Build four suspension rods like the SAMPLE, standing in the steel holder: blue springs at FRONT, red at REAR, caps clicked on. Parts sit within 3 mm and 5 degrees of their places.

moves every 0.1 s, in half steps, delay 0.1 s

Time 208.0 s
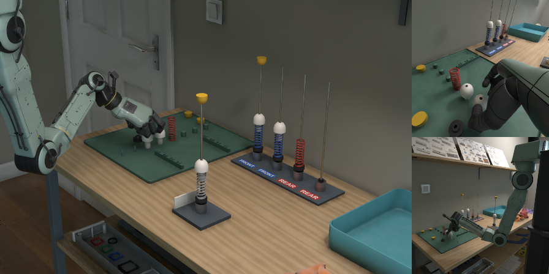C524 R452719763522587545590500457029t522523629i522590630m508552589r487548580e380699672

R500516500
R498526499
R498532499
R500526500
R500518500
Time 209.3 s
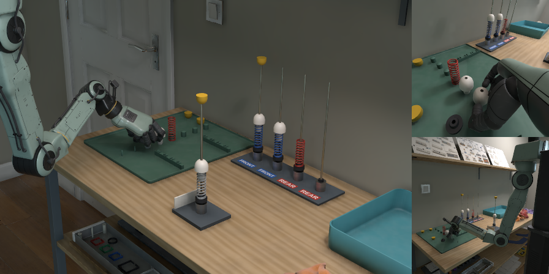C524 R452726763522587545590500457027t522524629i522588630m508552589r487548580e380700670

Rt500504500i500495500
Ri500495500
Rt501503500i501495500
Ri501495500
Rt500500499i500498499
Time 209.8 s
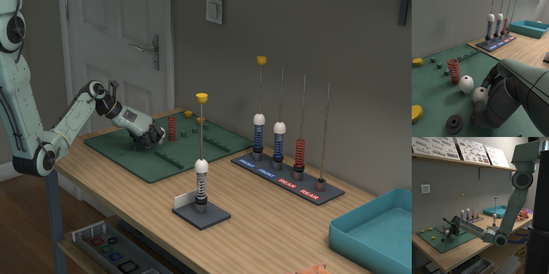C524 R452726763522587545590500457018t522529629i523581631m508552589r487548580e380700670

Rt500504498i500497498m500500497r500500497
R500498500t501507497i501495497m500499496r500500496
R500488500m500500496
R500472500t500506499i501492498m500500496r500500497
R504446498m500500496r500500497
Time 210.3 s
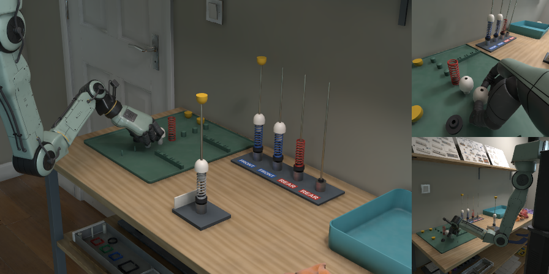C524 R452725763522587545590500457016t523531628i523580630m508552586r487548576e380700670

R512428493t500506498m500500496r500500497
R534424481m500500496r500501497
R557428468500502500500m500500496r500501497
R571436458
R577446455500502500500m500501497r500501497
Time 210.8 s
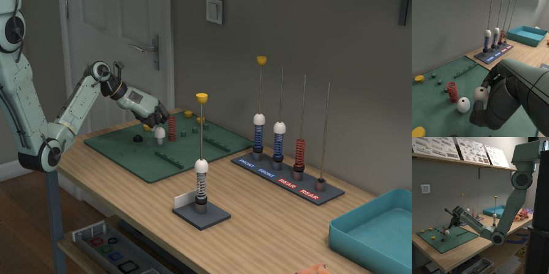C524 R459707759522587545590500456016t522531629i523580631m508552579r487549571e384698674

R580448454500504500500
R578448453
R578448453m500501499r500502499
R580448454499504497500
R580448454
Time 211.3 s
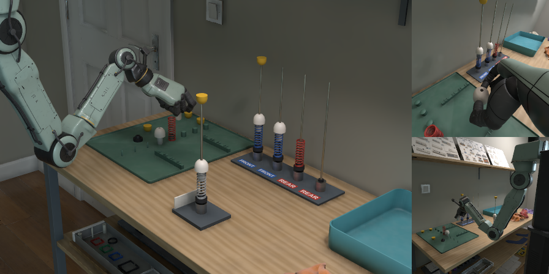C524 R482692747522587545589500455016t522531629i523580631m508553576r487551568e395695678

R578448453
R578448453500504500500
R578448453
R577448455501502498500
R578446453501502498500
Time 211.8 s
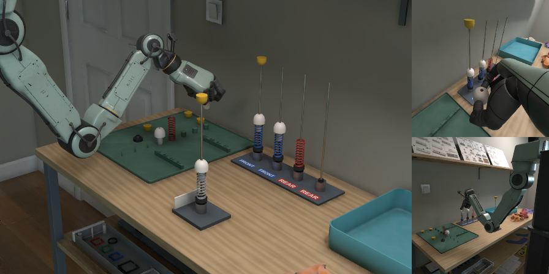C524 R504678734523587544588500452017t522531629i523580631m508554575r487552568e412688680

R578446453499504497500
R580448454
R580448454500504500500
R578448453
R578448453501502498500
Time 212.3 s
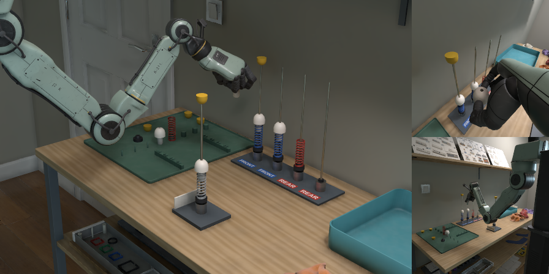C524 R527663722525586544587500450017t522531629i523580631m508554575r487552568e431677680

R578448453499502497500
R578446453499504497500
R577446455501504498500
R577448455
R577448455501502498500
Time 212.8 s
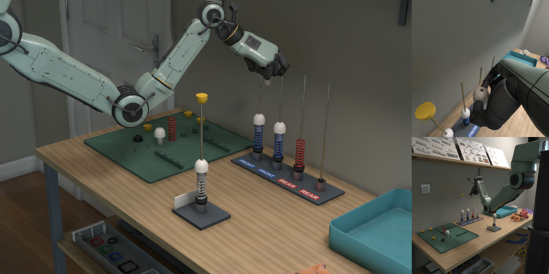C524 R549649709526586543586500449017t522531629i523580631m508554575r487552568e448661676

R573452457499504497500
R565458463
R545468475
R526480486501502498500
R510492495
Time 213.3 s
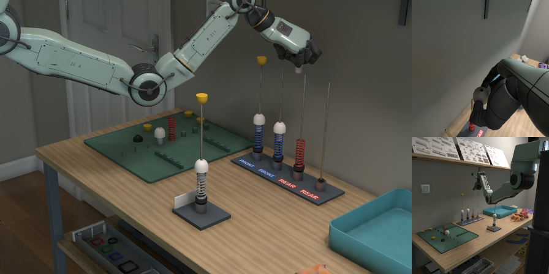C524 R568637698527586543585500447017t522531629i523580631m508554575r487552568e460644670

hold
hold
hold
Rt500505498i502491496
R501500503
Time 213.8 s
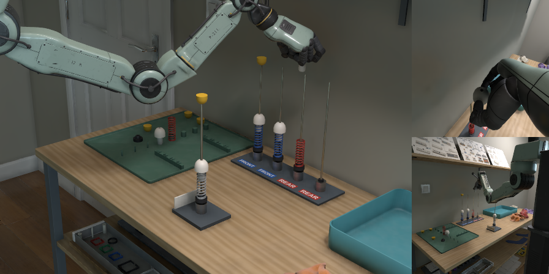C524 R569636698527586543585500447017t522531629i523580631m508554575r487552568e461643670

hold
hold
hold
R506502509
R512504518
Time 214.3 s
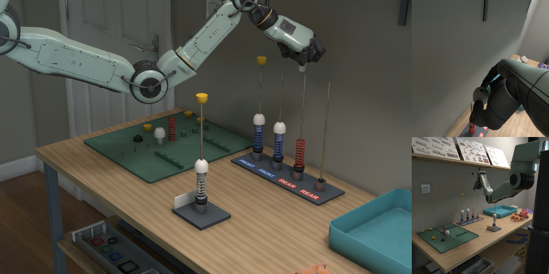C524 R570636698528586543585500447017t522531629i524580631m508554575r487552568e461643670

R514508523501500498500
R515510521
R508514513
R502514504
R500514500
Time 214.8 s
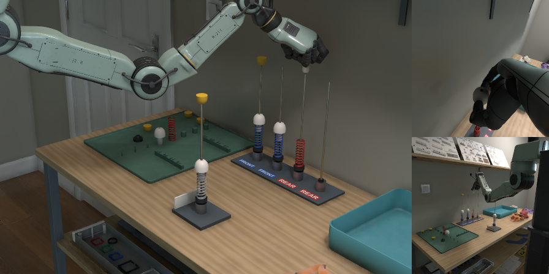C524 R573639703528586543585500447017t522531629i524580631m508554575r487552568e461641672

R500516500
R500526500
R500540500
R500564500
R500584500
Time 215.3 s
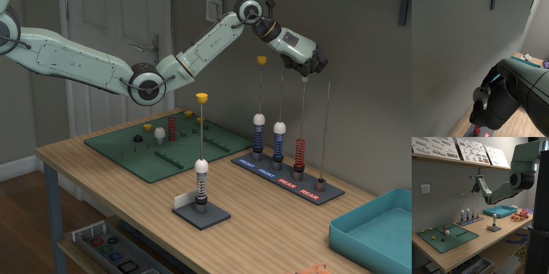C524 R573647703528586544585499447017t522531629i524580631m508554575r487552568e459645672

R500596500
R500598500
R500598500
R500598500
R500590500
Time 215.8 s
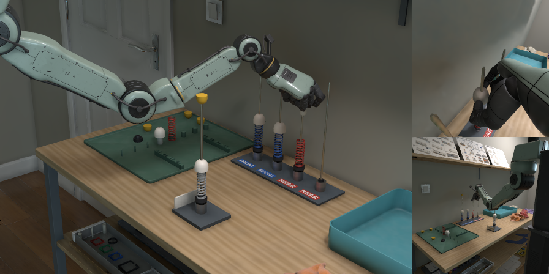C524 R573674703528586543585499447017t522531629i524580631m508554575r487552568e453657670

R498578499
R498554499
R500532500
R499514502
hold
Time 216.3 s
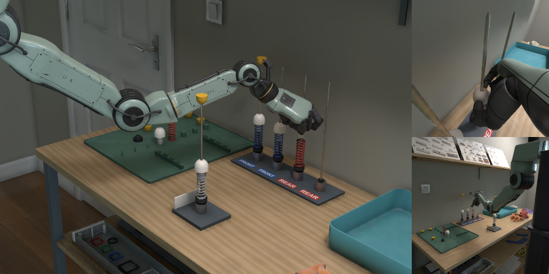C524 R573690703528586544585499447017t522531629i524580631m508554575r487552568e449663669

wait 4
R501498498
hold
hold
hold
R498506499
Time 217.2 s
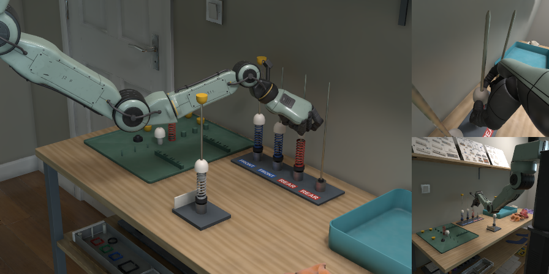C524 R573690703528586544585499447017t522531629i524580631m508554575r487552568e449663669

R497512501499500502500
R500516500
R500516500
R498524499
R498528499
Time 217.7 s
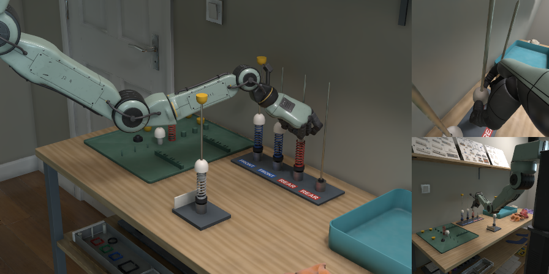C524 R573694703527586543585500447017t522531629i524580631m508554575r487552568e448663669

R500526500
R500522500
R500512500
hold
hold
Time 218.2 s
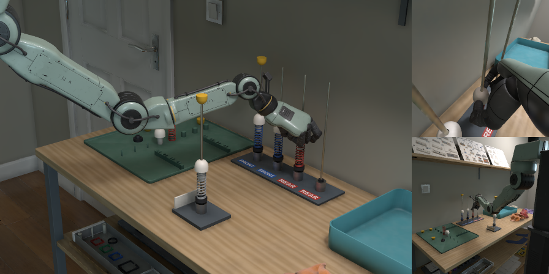C524 R573700703527586543585500447017t522531629i524580631m508554575r487552568e447665669

Rt500504498i501493497
Rt500501499i500498499
Rt500499500i500501500
hold
Rt500499500
Rt500499500i500501500
Rt500496500i500503500
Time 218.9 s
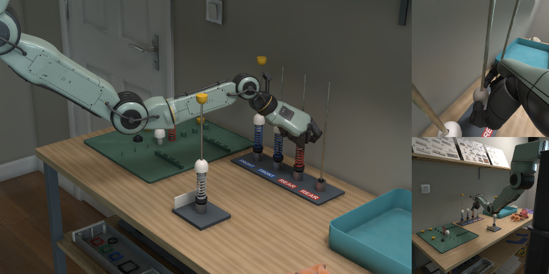C524 R573700703527586543585500447019t522530629i523582631m508554575r487552568e447665669

Rt500492499i499508499m500499504r500498503
Rt499493501i498508500m500499507r500499506
Rt500497500i499505500m500501508r500499506
Rm500500507r500499507
Rm500499506r500499505
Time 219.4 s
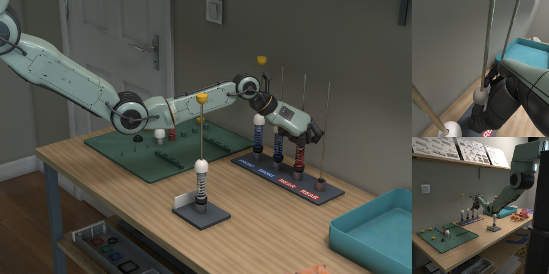C524 R573700703527586543585500447031t522522629i522590631m508553582r487550573e447665669

Rm500499505r500498504
Rr500499503
hold
R498500499t500502500i500498500
R489500491t500501500i500499500
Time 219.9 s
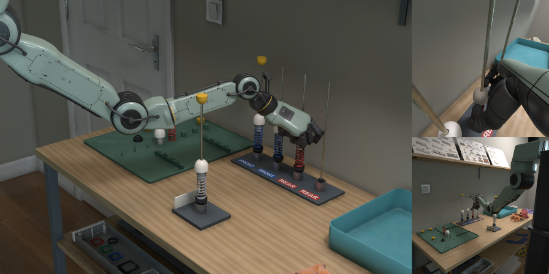C524 R573700703527586543585500447030t522522629i522590631m508552589r487548580e447665669

R478500483t500505499i501495498m500500499r500500499
R461498479t499500500i500498500m500500501r499500500
R449494483t500502500i500498500m500500501r499500500
R440490511t500506499i500494499m500500499r500500499
R438482543t500501500i500499500m499500500r501500500
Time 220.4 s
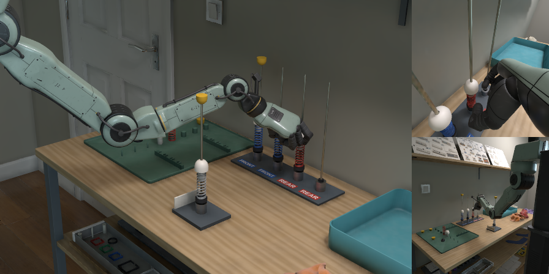C524 R565699699528586543584499447025t522525629i522587630m508552590r486548580e440673666

R437478567
R435476577499498502500t500498501m500500501
R434476579
R434474579
R435476582
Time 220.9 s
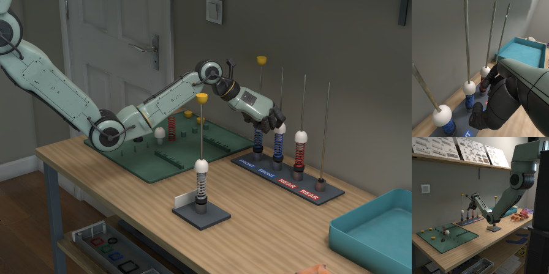C524 R545692717528586543585499447023t522527629i522586630m508552590r487548579e430680673

R437476585
R439480587
R440482588
R444486590499498502500
R447488592
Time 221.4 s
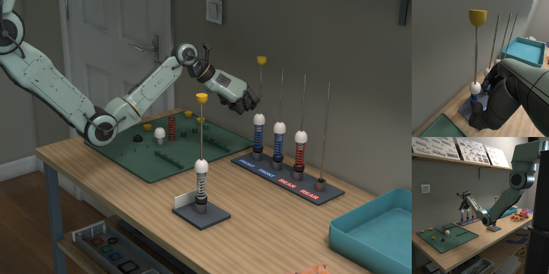C524 R527687740527586543585499447023t522527629i522586630m508552590r487548579e423681683

R452492593
R455496595502498501500
R457500596
R461502596500498500500
R465506597
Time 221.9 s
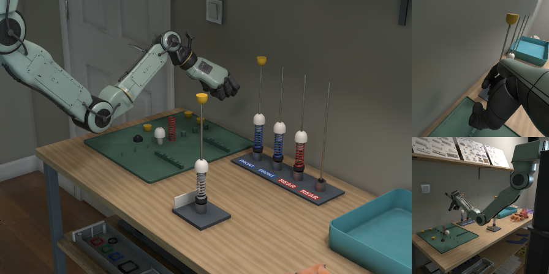C524 R514685767527586543585500448023t522527629i522586630m508552590r487548579e418677696

R469508599
R469508599
R470508600500498500500
R470510600
R471510596
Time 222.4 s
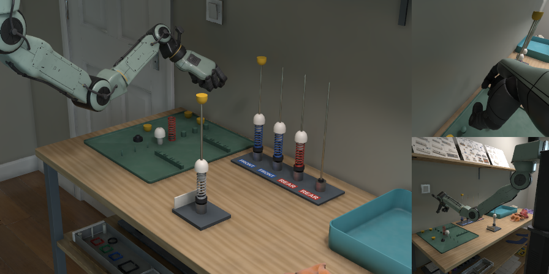C524 R504688794526587543586499449023t522527629i522586630m508552590r487548579e415666712

R475510586
R477508576
R483504556502498501500
R489502536
R495500518
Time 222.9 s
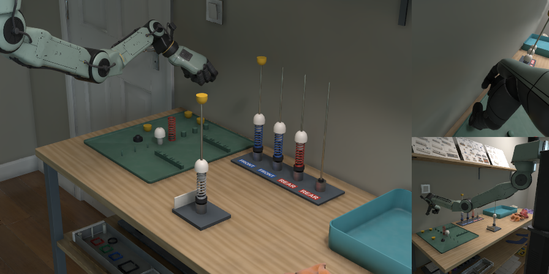C524 R498690815526587543586500449023t522527629i522586630m508552590r487548579e414649726

hold
hold
hold
hold
R501502498
hold
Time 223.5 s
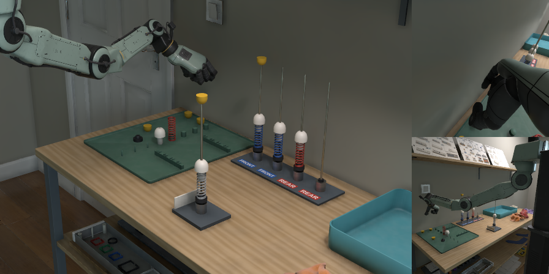C524 R497690816525586543586500449023t522527629i522586630m508552590r487548579e414646728

hold
hold
R500502500
R500510500e501506503
R500522500e501522503
R500536500e500536500
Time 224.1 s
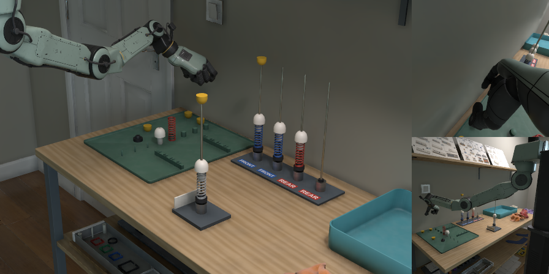C524 R497692816525586543586500449023t522527629i522586630m508552590r487548579e414647728

R500546500e500538500
R500546500e500536500
R500540500e500536500
R500536500e500536500
R501534498e500536500
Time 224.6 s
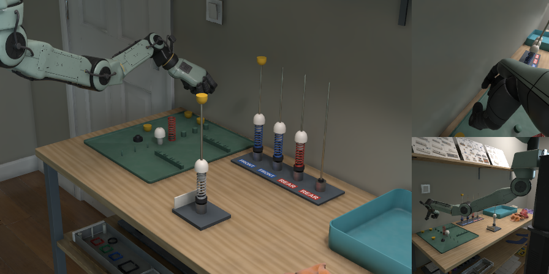C524 R497703816525586543586500449023t522527629i522586630m508552590r487548579e414657728

R501532498e500536500
R500536500e500536500
R500538500e499536502
R500534500e499536502
R500534500e500536500
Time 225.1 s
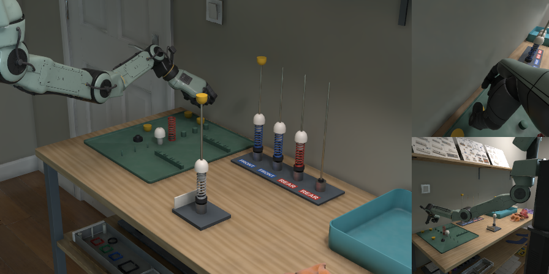C524 R497714816525586543586500449023t522527629i522586630m508552590r487548579e414667728

R498534499e500536500
R498532499e500534500
R500530500e502532501
R500530500e502534501
R500522500e502534501
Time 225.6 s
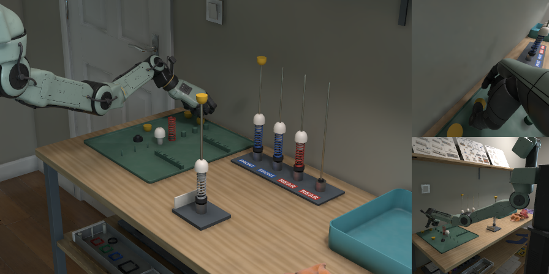C524 R497723816525586543586500449023t522527629i522586630m508552590r487548579e414677728

Re503520502
hold
hold
hold
hold
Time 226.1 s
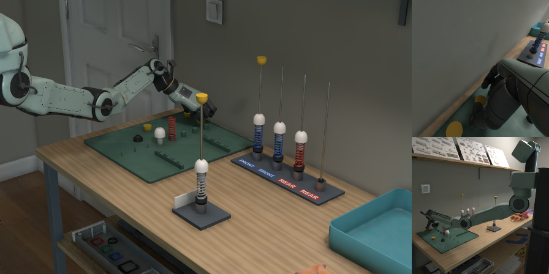C524 R497725816525586543586500449023t522527629i522586630m508552590r487548579e414681728

hold
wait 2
R500508500
R500516500499500502500
R500526500
R500530500
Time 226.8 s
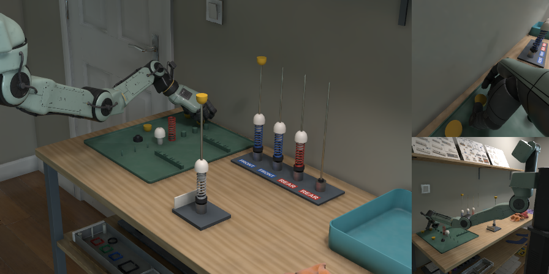C524 R497727816525587543586500450023t522527629i522586630m508552590r487548579e414681728

R501526498
R500516500
R500516500
R500516500
hold
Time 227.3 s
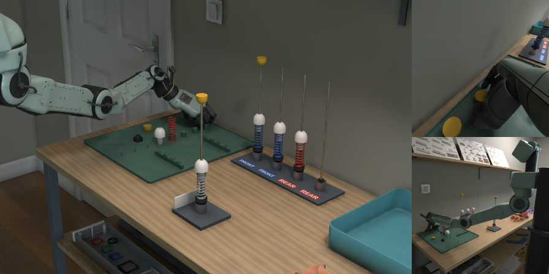C524 R497731816526587543586499449023t522527629i522586630m508552590r487548579e414680729

hold
R500508500502500501500
R500498500
R500482500
R500466500
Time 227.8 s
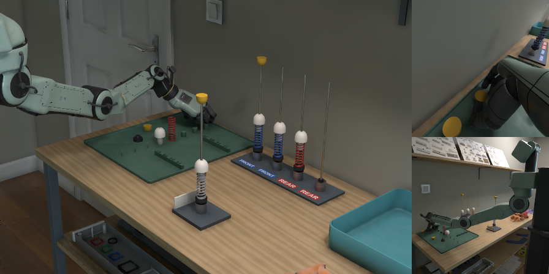C524 R497731816526587542586499449023t522527629i522586630m508552590r487548579e414680729

R500464500
R501476498
hold
R500498500
hold
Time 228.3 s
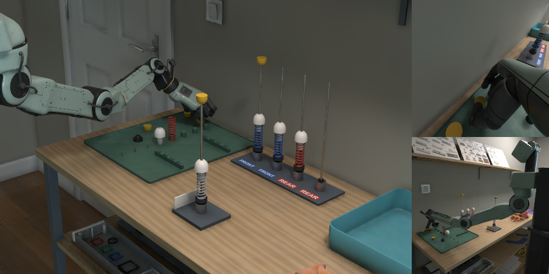C524 R497725816525587543586500449023t522527629i522586630m508552590r487548579e414681728

hold
hold
hold
R500490500
R498474499
R490454489
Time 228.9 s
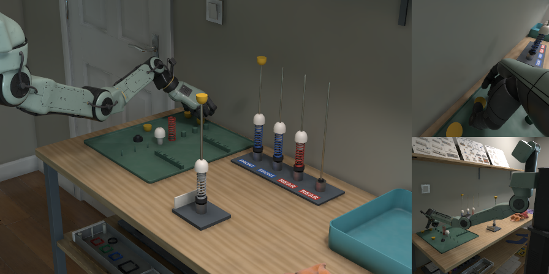C524 R497723816525587543586500449023t522527629i522586630m508552590r487548579e414681728

R479442477
R471446464
R465454458
R471468464
R481478478
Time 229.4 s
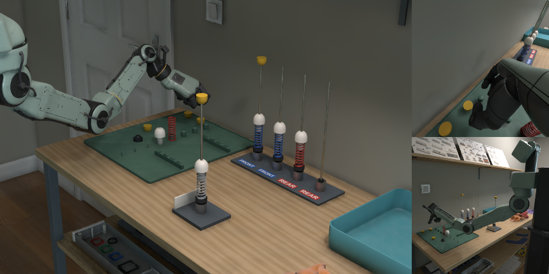C524 R490709808525586543586500449023t522527629i522586630m508552590r487548579e411690724

R490490489
hold
hold
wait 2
R501498498
B500500501
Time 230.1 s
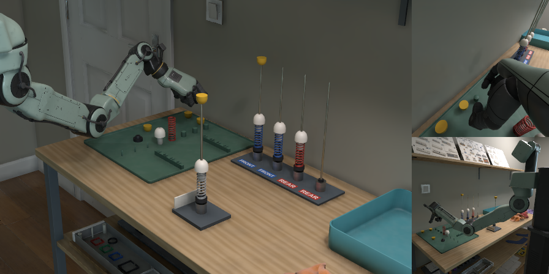C524 R489707806525587543586500449023t522527629i522586630m508552590r487548579e409693723

B500500502
B500500502
R504500498 B500500503
R505500496500502500500 B500500503
R506500494 B500500504
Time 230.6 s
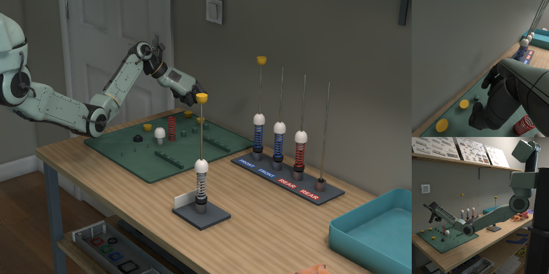C524 R488707806525587543587500450023t522527629i522586630m508552590r487548579e409693723

R506500494 B500500504
R507500493500502500500 B500500505
R510500492 B500500505
R511500491500502500500 B500500506
R512500489 B500500507
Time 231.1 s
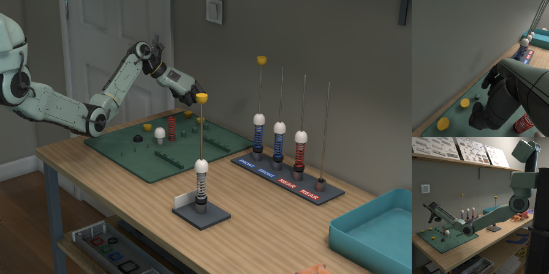C524 R487707807525587543587500450023t522527629i522586630m508552590r487548579e409693723

R512500489500502500500 B500500507
R515500489 B500500507
R518500486500504500500 B500500508
R518500486 B500500509
R518500486500504500500 B500500509
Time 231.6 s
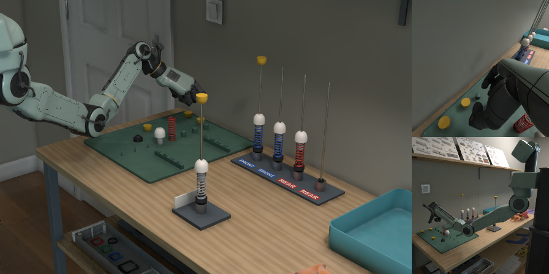C524 R487707807525587543587500450023t522527629i522586630m508552590r487548579e408693724

R517500483 B500500509
R520500483500504500500 B500500510
R522500481 B500500511
R522498482500504500500 B500500511
R523500480500504500500 B500500511
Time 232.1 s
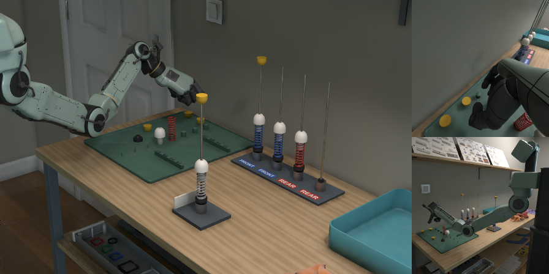C524 R486707808524587543587500451023t522527629i522586630m508552590r487548579e408693724

R525500479500504500500 B500500512
R526500477500506500500 B500500513
R528498479498506499500 B500500513
R529500478498504499500 B500500513
R529500475500504500500 B500500514
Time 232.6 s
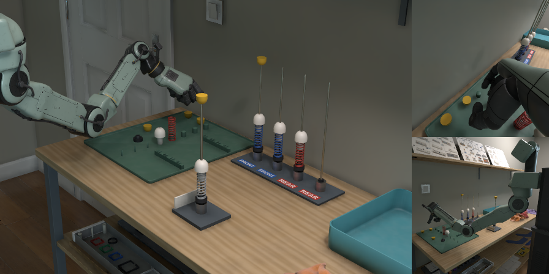C524 R485707808525587543587500451023t522527629i522586630m508552590r487548579e407693725

R531500474500506500500 B500500515
R531498474500506500500 B500500515
R533500473500506500500 B500500515
R533500471500506500500 B500500516
R534500471500506500500 B500500516
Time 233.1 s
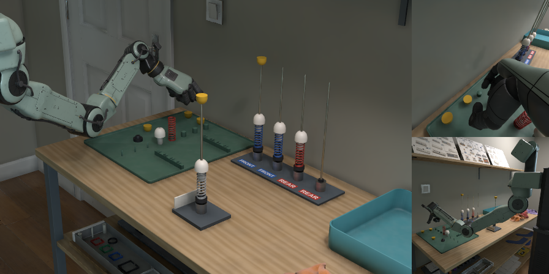C524 R485707809524587543587500452023t522527629i522586630m508552590r487548579e406694725

R535500470500506500500 B500500517
R539500468500508500500 B500500517
R538500470500508500500 B500500517
R539498469500506500500 B500500518
R538498468500506500500 B500500519
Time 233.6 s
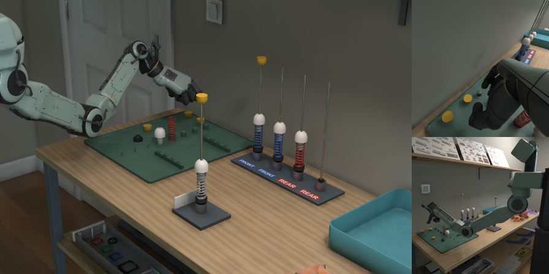C524 R484707809524587543587500451023t522527629i522586630m508552590r487548579e406694726

R542500466500508500500 B500500519
R542502467499508498500 B500500519
R543500464499508498500 B500500519
R542500463500508500500 B500500519
R545500463500508500500 B500500520
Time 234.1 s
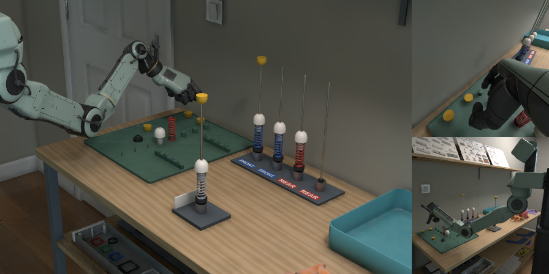C524 R483707810524587543588500452023t522527629i522586630m508552590r487548579e405694727

R545500464500508500500 B500500521
R545500463500508500500 B500500521
R545500463500508500500 B500500521
R548500460500508500500 B500500521
R550500460500508500500 B500500522
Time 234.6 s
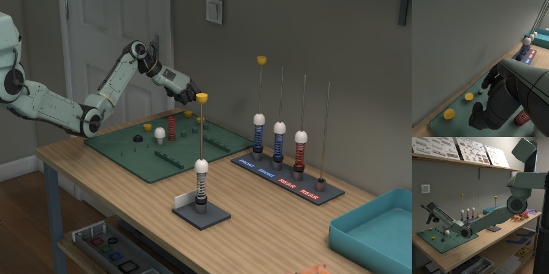C524 R483707810523587544588500452023t522527629i522586630m508552590r487548579e404695727

R550500459500510500500 B500500522
R549498461499510498500 B500500522
R549498460499508498500 B500500522
R552500457500510500500 B500500523
R552500458500510500500 B500500523
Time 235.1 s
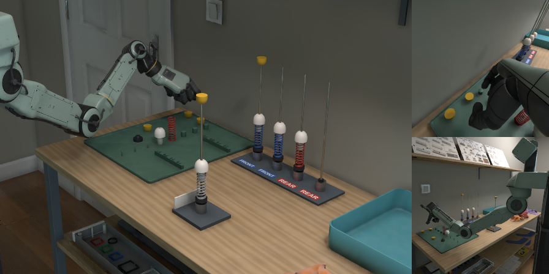C524 R482707811524587543588500453023t522527629i522586630m508552590r487548579e403695728

R552500457500508500500 B500500523
R552500457500510500500 B500500523
R553500457500510500500 B500500524
R554500458499510498500 B500500524
R554500458499510498500 B500500524
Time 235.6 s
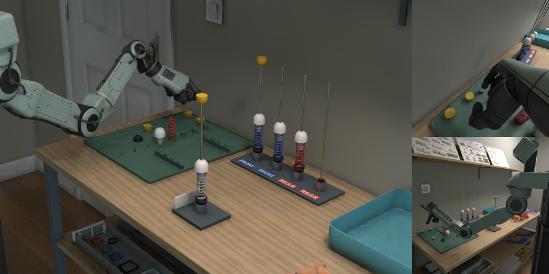C524 R482707811523587544588500453023t522527629i522586630m508552590r487548579e402695728

R554498457500510500500 B500500524
R555498453500510500500 B500500524
R556500454500510500500 B500500524
R557500455500510500500 B500500524
R555500455500510500500 B500500525
